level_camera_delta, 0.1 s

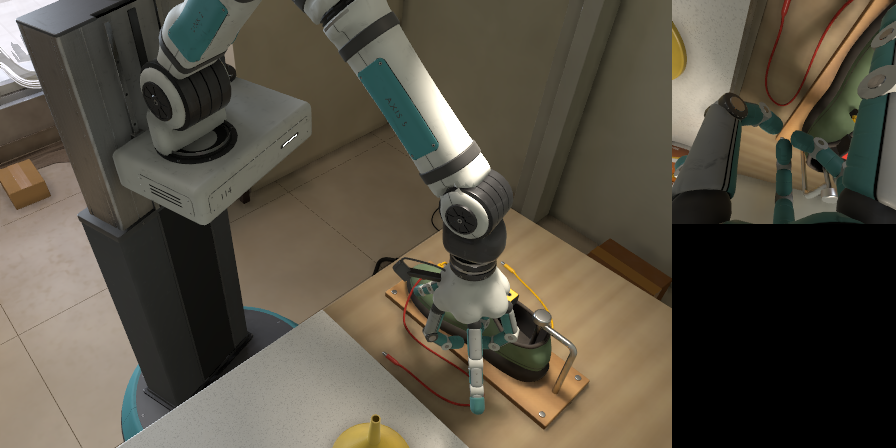R 197 716 502, 11 99 -11, 97 -8 23, 15, tips 0 -16 132, 113 -36 129, 9 12 132, -9 13 132, -113 -36 129. Base. Camera 825, 0 69 73, 100 0 0

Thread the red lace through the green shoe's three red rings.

R499530491498471501501t500500500i500500500m500500500r500500500l500500500 B500500500
